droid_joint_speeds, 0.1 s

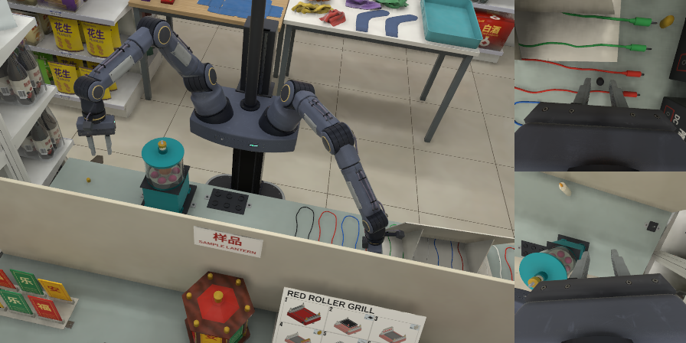R joints 2 29 -21 64 -1 73 -41, 561 -397 382, 19 7 -98, 34 -94 0, 40. L joints 25 69 -35 51 5 43 54, 520 606 36, 0 26 -96, 100 -1 0, 34. Torso joints 582. Base. Camera 1503 221 1457, -67 -7 -74, -19 98 8

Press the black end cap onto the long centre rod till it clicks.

[0.00, 0.00, 0.00, 0.00, 0.00, 0.00, 0.00, 0.64, 0.05, 0.11, 0.01, -0.08, 0.01, -0.04, 0.02, 0.69, 0.000, 0.000, 0.000, 0.00]
